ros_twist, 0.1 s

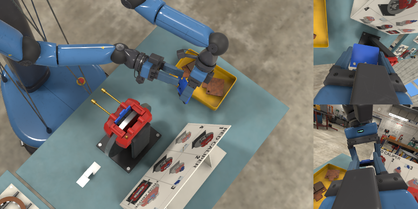R 632 178 286, 96 27 1, 23 -84 49, 44. L 684 174 251, -3 -51 -86, 23 -84 49, 78. Base. Camera 950 -411 1716, -20 30 -93, 77 64 4

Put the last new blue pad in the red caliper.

right_twist: {linear: {x: 0.005, y: -0.003, z: 0.001}, angular: {x: 0.00, y: 0.00, z: 0.00}}
right_gripper: {position: 0.044}
left_twist: {linear: {x: 0.000, y: 0.000, z: 0.000}, angular: {x: 0.00, y: 0.00, z: 0.00}}
left_gripper: {position: 0.068}
cmd_vel: {linear: {x: 0.000, y: 0.000}, angular: {z: 0.00}}
